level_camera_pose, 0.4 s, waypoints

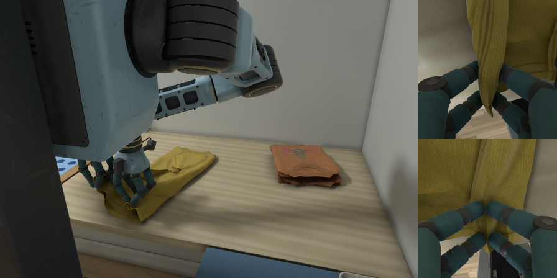R -193 421 655, -1 100 0, 89 1 -46, 0, tips 18 -10 128, 19 6 128, -19 8 129, -19 -8 129. L -293 397 702, 10 99 -4, 84 -10 -53, 0, tips 19 8 132, 19 -8 132, -19 -8 133, -19 8 133. Base. Camera 465, -1 38 93, 100 2 0
R452605414499600500589501454000t500500500i500500500m500500500r500500500 L427599425510599496584490447000t500500500i500500500m500500500r500500500 B500500500

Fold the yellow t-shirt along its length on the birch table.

R452601414500600499588500453000t500524485i500466473m500465472r500535473 Lt500468478i500545461m500544462r500457462
